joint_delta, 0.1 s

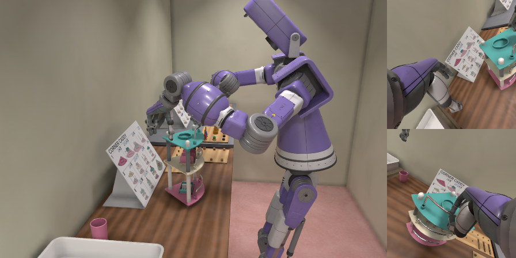R joints 85 21 -83 128 40 -105 99, 371 32 1109, 9 7 -99, 100 -2 8, 0, tips 18 36 105, 19 53 108, 6 44 64, -10 42 57. L joints 60 61 -28 97 82 -82 -10, 475 317 1172, 0 0 -100, -83 56 0, 76, tips 15 -1 124, 24 -92 125, 7 -92 125, -10 -41 66. Torso joints 540. Base. Camera 202 1408 1566, 14 -94 -32, -99 -14 -1

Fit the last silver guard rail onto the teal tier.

R488501487496482509502500t501503499i500497498m500500500r500500500 L499500500499500501499501t500500500i500500500m500500500r500500500 B500500500
